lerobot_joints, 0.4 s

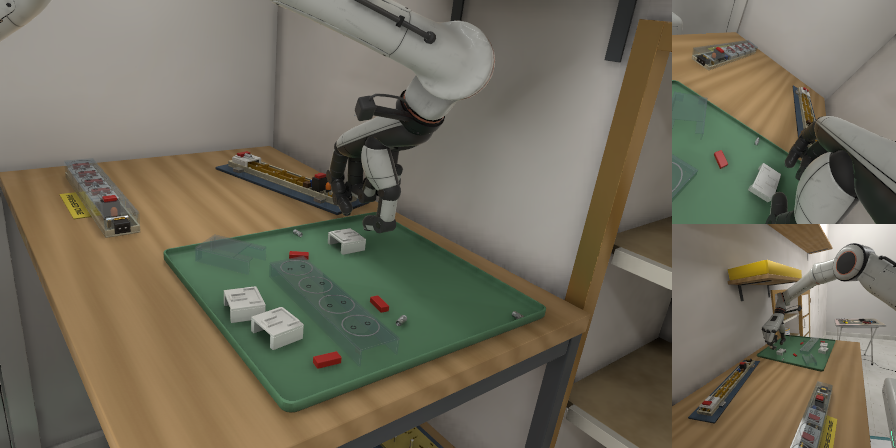R joints 22 47 64 2 104 -151, 674 -121 41, 0 1 -100, 2 100 1, 25, tips 24 34 155, 24 99 157, 9 62 105, -14 57 94, -31 55 85. Torso joints 404. Camera 207 -762 365, 51 77 -38, 85 -53 8
{"j1.pos": 22.1, "j2.pos": 46.6, "j3.pos": 63.9, "j4.pos": 2.2, "j5.pos": 103.6, "j6.pos": -150.9, "grip.pos": 19, "thumb_x.pos": 23.7, "thumb_y.pos": 33.8, "thumb_z.pos": 154.8, "index_x.pos": 23.8, "index_y.pos": 99.2, "index_z.pos": 156.6, "middle_x.pos": 9.2, "middle_y.pos": 61.6, "middle_z.pos": 105.1, "ring_x.pos": -14.1, "ring_y.pos": 57.5, "ring_z.pos": 93.8, "little_x.pos": -30.6, "little_y.pos": 55.2, "little_z.pos": 85.0, "t1.pos": 403.9}

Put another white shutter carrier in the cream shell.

{"j1.pos": 22.4, "j2.pos": 45.0, "j3.pos": 67.6, "j4.pos": 3.2, "j5.pos": 101.5, "j6.pos": -151.4, "grip.pos": 19, "thumb_x.pos": 23.7, "thumb_y.pos": 34.6, "thumb_z.pos": 154.8, "index_x.pos": 23.8, "index_y.pos": 98.9, "index_z.pos": 156.6, "middle_x.pos": 9.2, "middle_y.pos": 61.6, "middle_z.pos": 105.2, "ring_x.pos": -14.2, "ring_y.pos": 57.7, "ring_z.pos": 93.0, "little_x.pos": -29.9, "little_y.pos": 55.4, "little_z.pos": 84.1, "t1.pos": 403.9}
